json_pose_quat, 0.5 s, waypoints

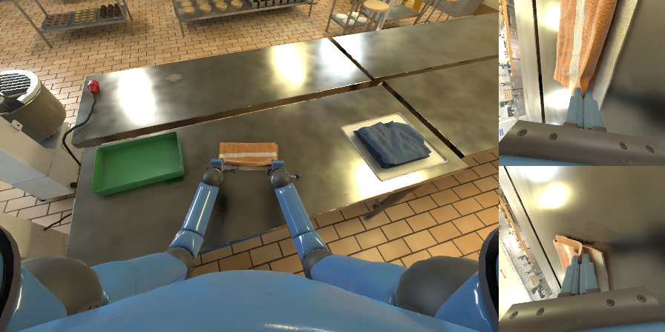R 637 -122 37, 78 1 -62, -62 2 -78, 5. L 644 141 36, 79 -3 -62, -62 2 -79, 5. Base. Head 0 57. Camera 100 0 855, 54 0 -84, 0 -100 0
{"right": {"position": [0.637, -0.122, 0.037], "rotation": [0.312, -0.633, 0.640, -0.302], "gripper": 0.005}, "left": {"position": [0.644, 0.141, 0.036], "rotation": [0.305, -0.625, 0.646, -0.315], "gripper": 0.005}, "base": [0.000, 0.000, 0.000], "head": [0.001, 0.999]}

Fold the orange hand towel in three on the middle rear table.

{"right": {"position": [0.635, -0.122, 0.035], "rotation": [0.315, -0.632, 0.639, -0.305], "gripper": 0.000}, "left": {"position": [0.643, 0.141, 0.033], "rotation": [0.306, -0.625, 0.645, -0.317], "gripper": 0.000}, "head": [0.000, 0.999]}
